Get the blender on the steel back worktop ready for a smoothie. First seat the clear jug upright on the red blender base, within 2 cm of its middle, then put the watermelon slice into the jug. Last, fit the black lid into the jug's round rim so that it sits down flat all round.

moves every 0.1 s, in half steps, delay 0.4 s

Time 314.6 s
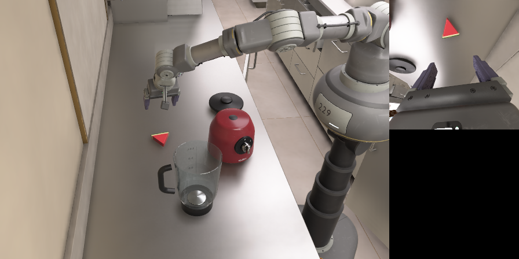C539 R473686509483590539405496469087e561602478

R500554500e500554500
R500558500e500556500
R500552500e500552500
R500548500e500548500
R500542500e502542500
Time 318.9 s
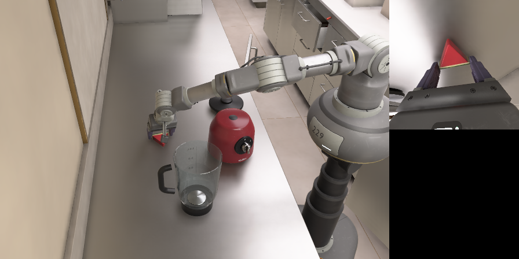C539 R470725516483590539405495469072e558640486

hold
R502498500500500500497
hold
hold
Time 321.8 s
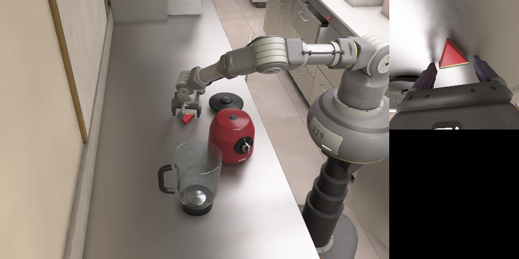C539 R495725549498591542400496504088e558625489

R502418488500492500460e518438479
R503408470500480502460e528422464
R504416452502468500460e535418459
R506430440502460500466e539420462
R505442436502458500500
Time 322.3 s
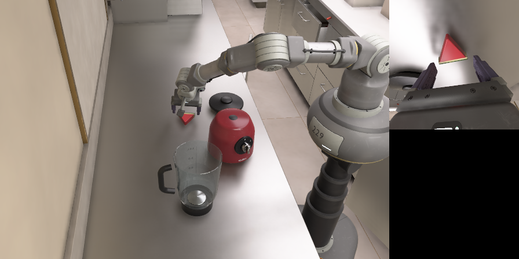C539 R495718548497591542400496502088e559618487

R505452436500458500500
R505454434500458500500
R505452436500458500500
R505452434500456500500
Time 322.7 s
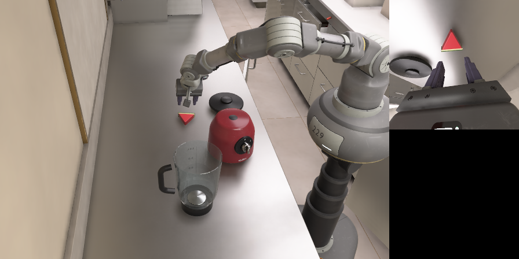C539 R496703540488590541402495482048e566603480

R505452436500456500500
R505452434500456500500
R505452434500458500500
R505454432500458500500
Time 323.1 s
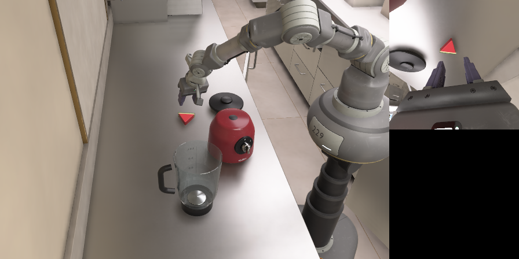C539 R497695527477590536410495456045e574591478

R507456434500458500500
R507456434500458500500
R507458432500458500500
R507460432500456500500
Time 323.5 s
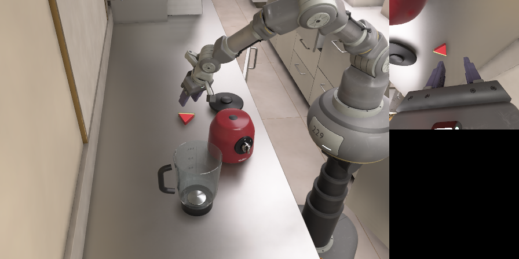C539 R497686515467590529426495432045e581580478

R509464433500456502500
R509464435500458502500
R509466433500458502500
R512470431500458500500
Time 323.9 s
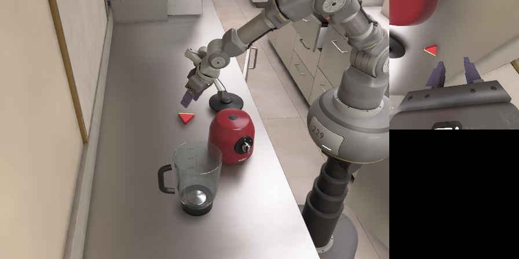C539 R499678502460590519448495415045e588572481

R512474431500456500500
R511476433500456500500
R512478431498456500500
R514484431498458500500
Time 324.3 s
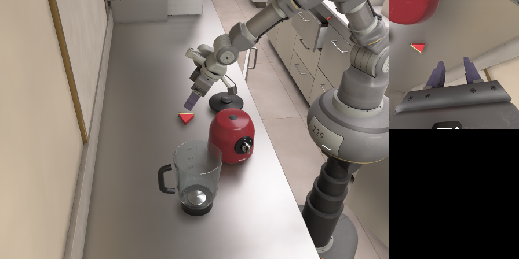C539 R500671490456589508473495404045e593566485

R516488432498458500500
R518494432500456500500
R518500430500456500500
R518504432498458502500
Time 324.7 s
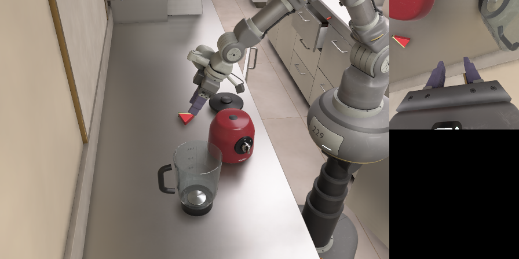C539 R502668479455589497498496400045e595563489

R517510436498462502500
R515514446498466500500
R512514464500476500500
R508510479498486500500
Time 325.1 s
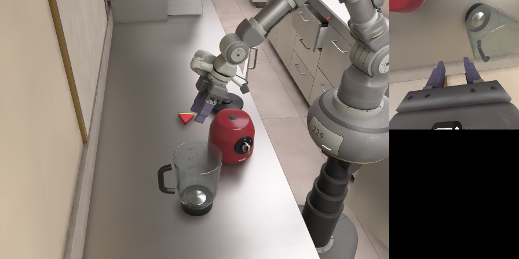C539 R505666466458589485526496403045e595563493

hold
hold
hold
hold
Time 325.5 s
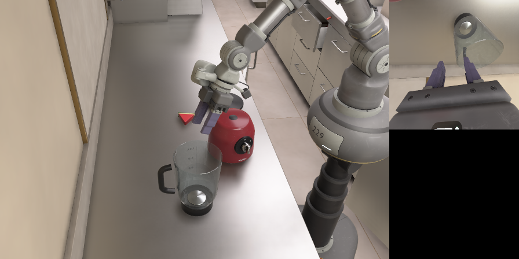C539 R508669455462589476547496412045e591564496

R495506495
R487514492
R472528483
R461540477
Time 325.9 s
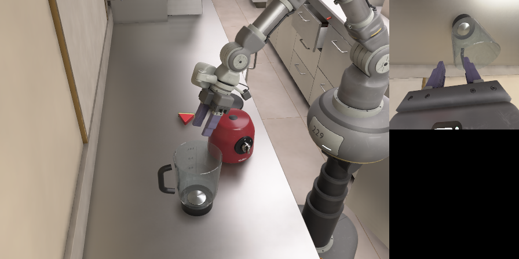C539 R508669454462589474548495413045e591564496

R456552474
R458558475
R465560480
R472554483
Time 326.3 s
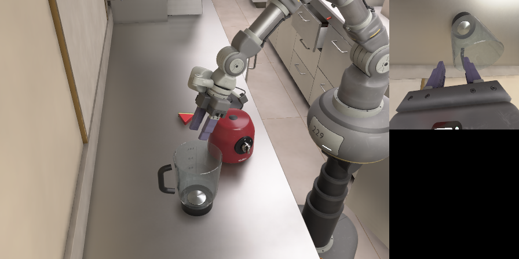C539 R504674452462589474548495413045e586569494

R480542488
R487530492
R495516495
hold
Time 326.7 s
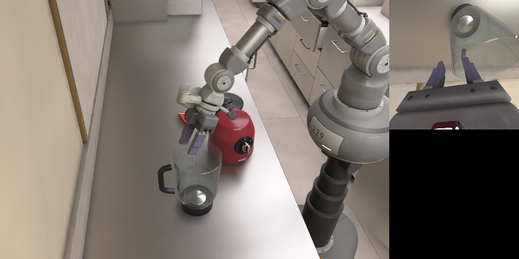C539 R497685448463589474548495412045e578578490

hold
R502500500500500500460
R500500500500500500460
R500500500500500500460
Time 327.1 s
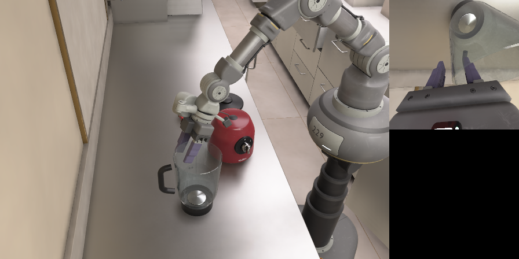C539 R495689446462589474548495412045e576582489

R500498500
R502498500500500500460
R502498500500500500480
hold
hold
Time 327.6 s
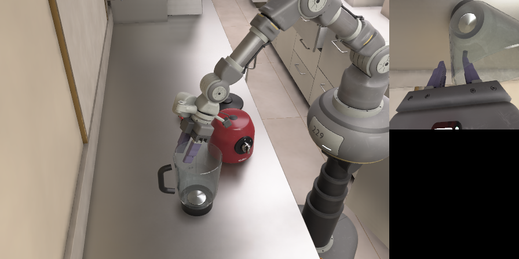C539 R495689446462589474548495412020e576582489

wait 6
R502498500
hold
hold
R502484500
R502468500498500500500
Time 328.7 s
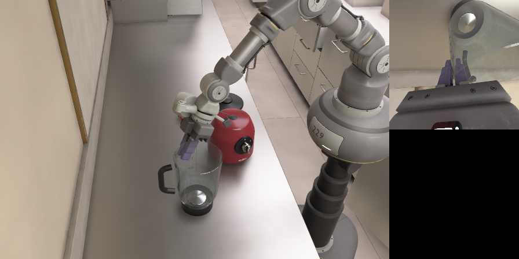C539 R495689446462589474548495412011e576582489

R506438501496500497500
R511412506490502496500
R523390518490506496500
R538386527490510498500
R554392540494514499500
R564400551496516499500
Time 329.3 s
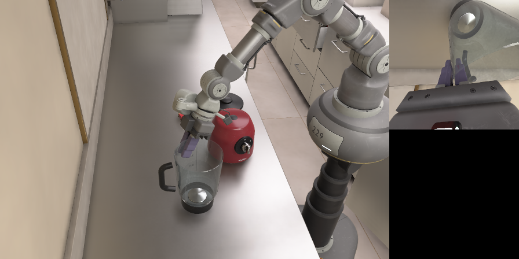C539 R496682446464590474548494413011e579577490

R568408564498518500500
R571414573498518500500
R569422583498520500500
R566432592496520499500
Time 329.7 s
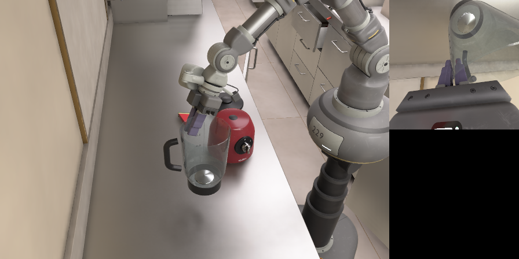C539 R503663452463589473542491410011e592563496

R560442603496522499500
R554454611498522500500
R549468618498522500500
R545480619498520500500
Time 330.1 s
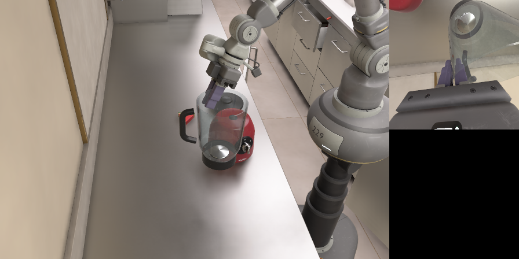C539 R514650463460589478533491406011e606554500

R538492624496520499500
R532500623498518500500
R522506607498516500500
R518508588498514500500
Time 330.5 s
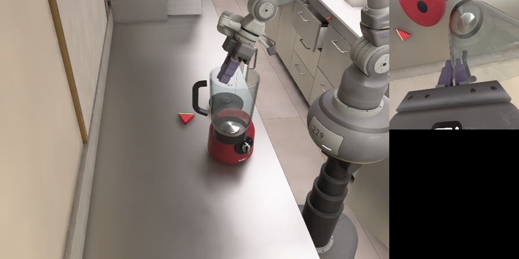C539 R524642483457589483521491403011e622548507

R510506559
R508504538496506499500
hold
hold
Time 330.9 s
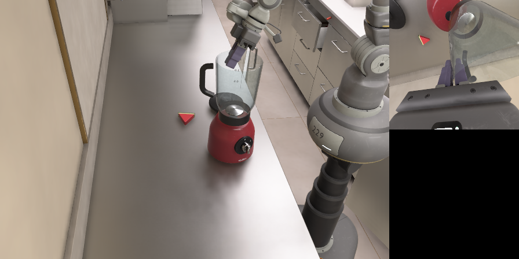C539 R531642507456589488509491401011e629546512

R502494500
hold
R502494500496500501500
hold
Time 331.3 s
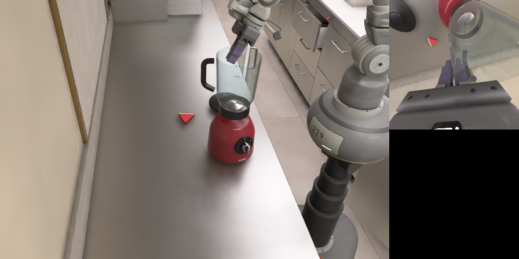C539 R532644513456589489505491401011e629546513

hold
R502504498
R503512496498500500500
R503524496500500500500
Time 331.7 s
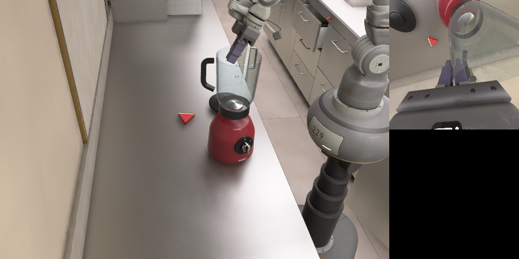C539 R532644514455589489505490401011e629546513

R503526496502500500500
R503524496
R502520498500500498523
R502510498
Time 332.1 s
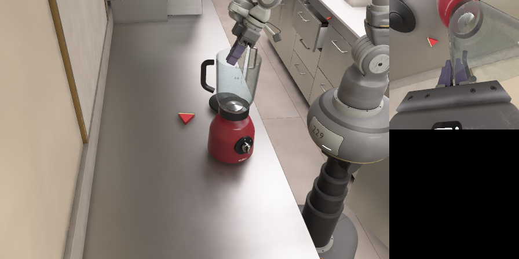C539 R532646513455589490505491401011e628546513

R502500498498500500500
R502498498
hold
hold
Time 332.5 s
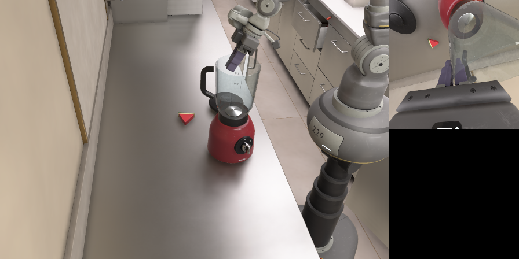C539 R532651513455589492505494400011e625547512

hold
R502500500
hold
hold
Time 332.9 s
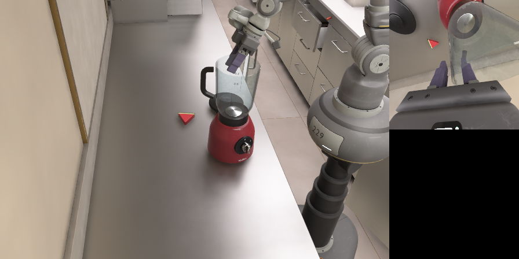C539 R532651513455589491505493400034e625547513

hold
R504488499
R510474500
R522448500
R532428501
R534420502
R532428505500496500540
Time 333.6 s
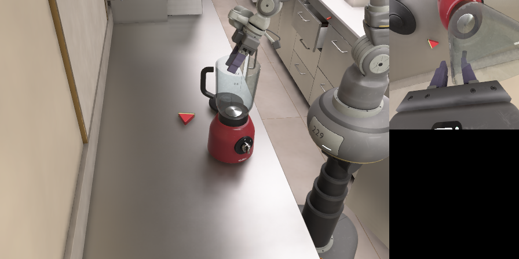C539 R532650513455589491505493400034e627546512

R516456515500492500540
R500488524502484500540
R481524537502476502540
R470548546499468504530
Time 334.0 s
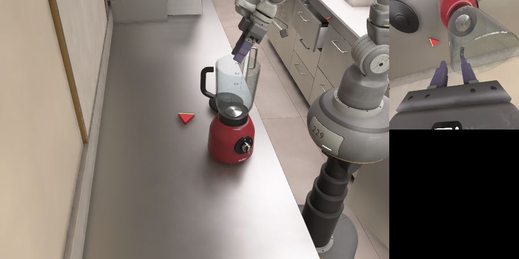C539 R538637513455589491505493400034e640545512

R463566553499462504500
R458572554499458504500
R455578551501458506500
R453580549501458506500
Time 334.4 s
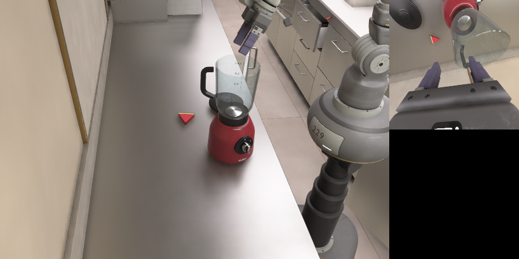C539 R538635517455589488514493401074e639545513

R454582547499458506500
R454582545499458506500
R454584543499458506500
R455584539499458506500
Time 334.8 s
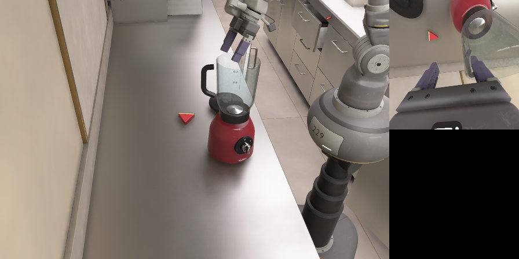C539 R531648527458588476539493408087e621548517

R452590534499458508500
R446592533501460508500
R452586532501460508500
R454584531501458508500
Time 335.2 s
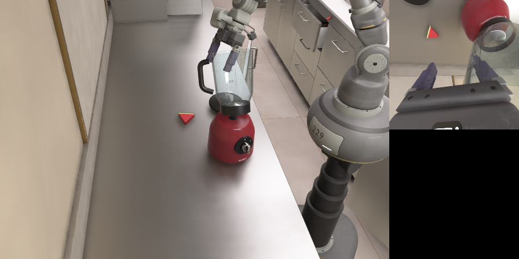C539 R522664536465586462565493425088e597561530

R454584533499458506500
R452584532497458506500
R454586533497458506500
R454586533499458506500
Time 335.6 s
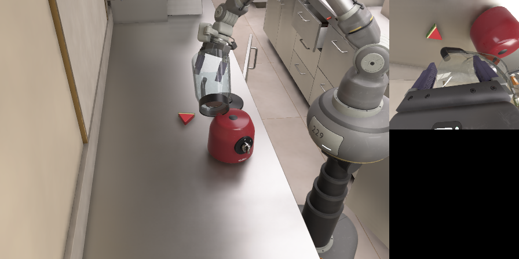C539 R512681543474584453583495444087e582578541

R454582531499462506500
R459574528499466506500
R470556521499474504500
R481536515500482502500
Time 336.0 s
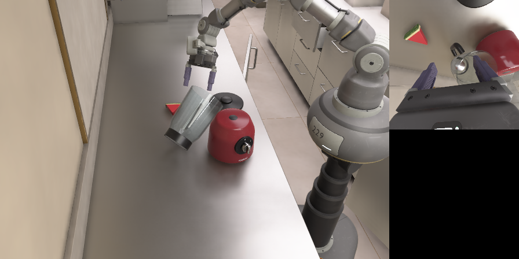C539 R504697549485583446595497469087e571601550

R491518507
R495508503500496502500
hold
hold
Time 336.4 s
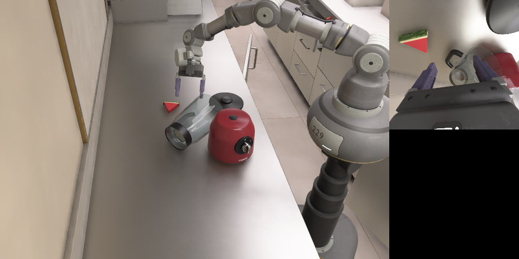C539 R497710554495582443599499490087e566623553

hold
R498500500502508498500
R496500501503516496500
R493498503503526494500
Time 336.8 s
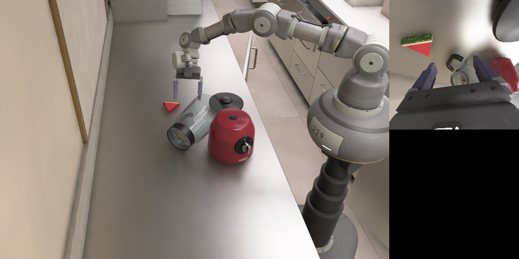C539 R496712555496582442600500493087e565626554

R491498503503534494500
R491498505503540492500
R489496504503540492500
R491496507503542492500
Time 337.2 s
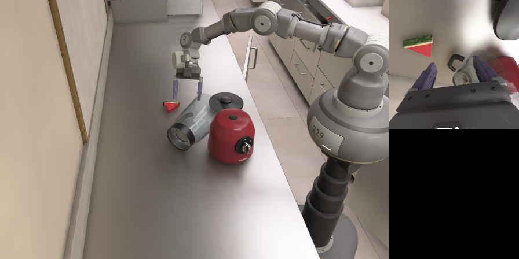C539 R495712555493582444599498484087e566623553

R489498506503542492500
R491498507503542492500
R491498507503542492500
R491498507503542492500
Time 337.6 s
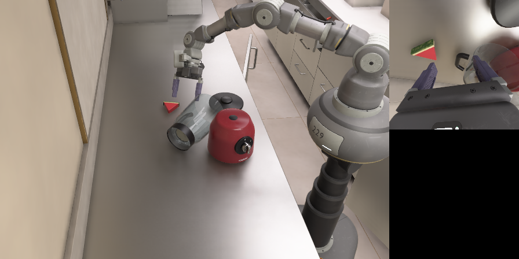C539 R493711556483584449591494459087e566617552

R491498505503542492500
R491498505501540492500
R491498507501540492500
R493498507501542492500
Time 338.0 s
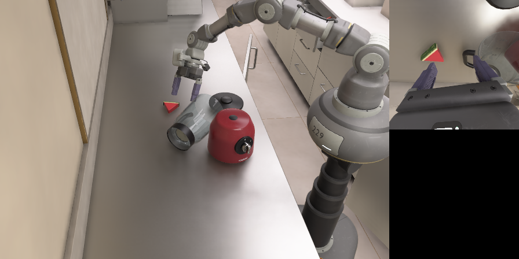C539 R492711557475586455578491439087e567612551

R491496507501542492500e493482468
R493498507501542492500
R491498507499542492500
R493498507499542492500
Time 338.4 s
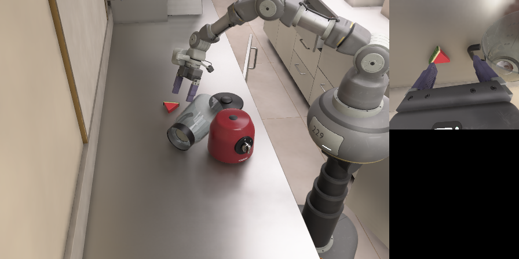C539 R490711558468588465556488418087e567607547

R493498507499542492500
R493498505499540492500
R493498505499540492500
R493498507497540491500
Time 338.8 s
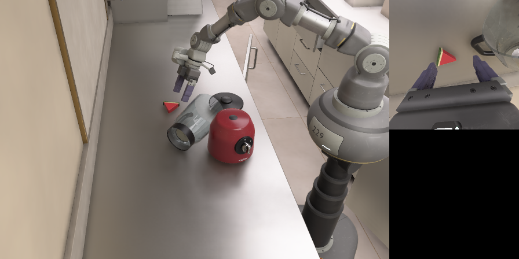C539 R488711560464590474531485406087e565605541

R495498507497542491500
R495498507497542491500
R495498505497542491500
R495498505497542491500
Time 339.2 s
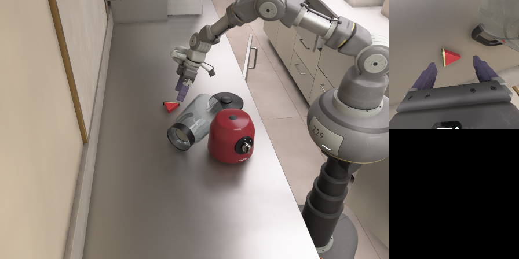C539 R487710561463591482504482402087e564604536

R495498505497542491500
R495498505497540491500
R495498505495540491500
R495498505495540491500
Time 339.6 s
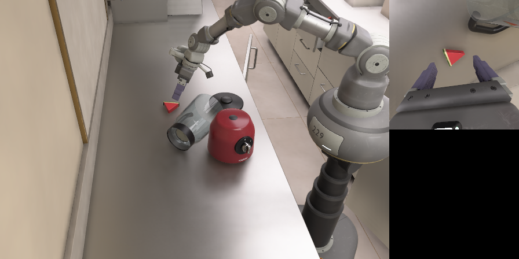C539 R486710562464593489479481404087e563604532

R495498505495542491500
R495498503495542491500
R495498505493542493500
R495498505493542493500
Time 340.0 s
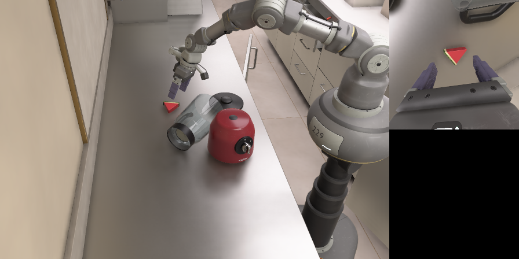C539 R485710563468595496451480415087e560607525

R495498505493542493500
R495498503493540493500
R495500503493540493500
R495498505493542493500
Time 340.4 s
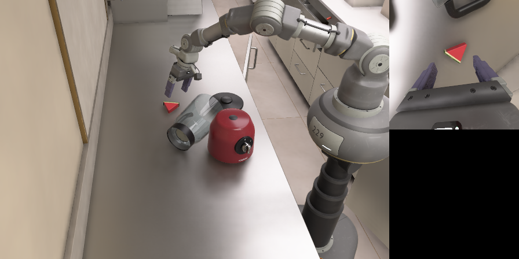C539 R484710564472596500429480433087e559610521

R495498503493542493500
R496498501493542495500
R498498502493540495500
R495498503491540494500
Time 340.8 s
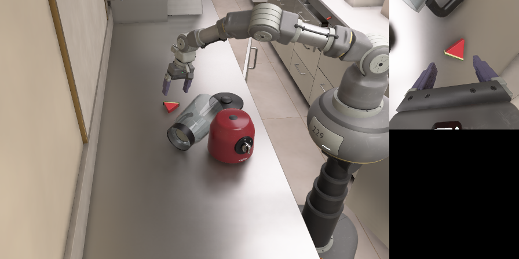C539 R483709565478597503413481455087e557615519

R495498503491540494500e495528503
R495498503491540494500
R496498501492538497500
R498498502494532497500
